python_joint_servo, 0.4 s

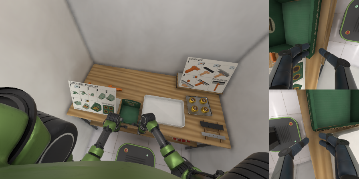R joints -37 -8 87 24 -92 34, 326 20 48, 27 20 -94, 96 -7 26, 26, tips 0 -22 146, 12 21 147, -12 21 147. L joints -7 -24 101 4 -91 5, 320 185 51, 44 -6 -90, -90 -1 -44, 25, tips 0 22 145, 12 -21 146, -12 -21 146. Torso joints 830. Base. Head 12 58. Camera 99 14 1002, 52 11 -85, 21 -98 0
right.servo_j([-0.647, -0.134, 1.524, 0.420, -1.613, 0.588])
right.gripper.move(0.026)
right.move_thumb(0.000, -0.022, 0.146)
right.move_index(0.012, 0.021, 0.147)
right.move_middle(-0.012, 0.021, 0.147)
left.servo_j([-0.114, -0.422, 1.769, 0.074, -1.584, 0.081])
left.gripper.move(0.025)
left.move_thumb(0.000, 0.022, 0.145)
left.move_index(0.012, -0.021, 0.146)
left.move_middle(-0.012, -0.021, 0.146)
torso.move(0.830)
base.move(0.000, 0.000, 0.000)
head.move(0.207, 1.011)

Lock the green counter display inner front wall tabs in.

right.servo_j([-0.659, -0.119, 1.452, 0.415, -1.554, 0.576])
right.gripper.move(0.025)
left.servo_j([-0.112, -0.417, 1.752, 0.075, -1.577, 0.078])
left.gripper.move(0.026)
left.move_thumb(0.000, 0.021, 0.145)
left.move_index(0.012, -0.020, 0.146)
left.move_middle(-0.012, -0.020, 0.146)
